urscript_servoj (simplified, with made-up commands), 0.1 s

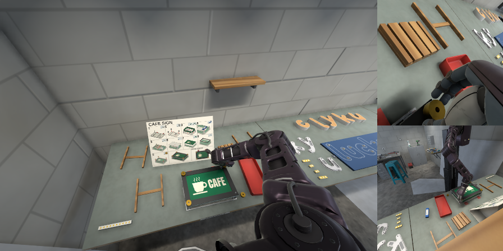R joints 59 56 -113 80 41 -65 142, 407 -430 898, 1 1 -100, 9 -100 0, 27, tips 12 19 105, 20 59 105, 5 59 105, -8 33 52, -18 33 47. Torso joints 880. Base. Head -28 42. Camera 125 -42 1608, 66 -34 -67, -47 -89 0
servoj([1.0330, 0.9704, -1.9698, 1.3889, 0.7081, -1.1310, 2.4809])
rq_move(170)
set_thumb([0.012, 0.019, 0.105])
set_index([0.020, 0.059, 0.105])
set_middle([0.005, 0.059, 0.105])
set_ring([-0.008, 0.033, 0.052])
set_little([-0.018, 0.033, 0.047])
set_torso([0.880])
set_base([0.000, 0.000, 0.0000])
set_head([-0.4841, 0.7325])

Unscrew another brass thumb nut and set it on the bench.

servoj([1.0167, 0.8505, -1.8716, 1.1454, 1.0527, -1.3060, 2.6295])
rq_move(169)
set_index([0.020, 0.058, 0.105])
set_ring([-0.009, 0.034, 0.055])
set_little([-0.017, 0.033, 0.050])
set_torso([0.879])
set_base([0.000, 0.000, 0.0005])
